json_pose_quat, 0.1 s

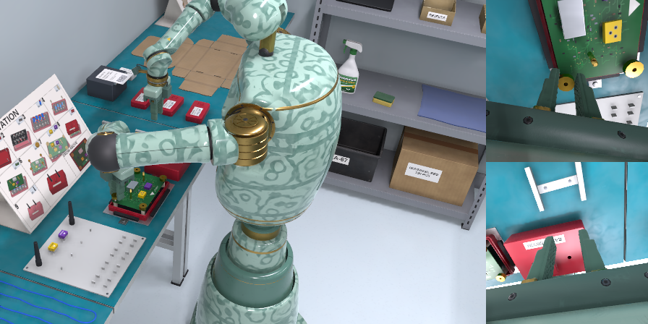R 413 -250 130, 0 -1 -100, -13 -99 1, 32. L 432 90 56, 0 0 -100, -86 52 0, 22. Base. Camera -62 1337 1226, 8 -79 -61, -98 -18 10
{"right": {"position": [0.413, -0.250, 0.130], "rotation": [0.004, 0.998, -0.065, 0.002], "gripper": 0.032}, "left": {"position": [0.432, 0.090, 0.056], "rotation": [0.001, 0.491, -0.871, 0.000], "gripper": 0.022}, "base": [0.000, 0.000, 0.000]}

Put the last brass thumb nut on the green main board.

{"left": {"position": [0.432, 0.090, 0.049], "gripper": 0.011}}
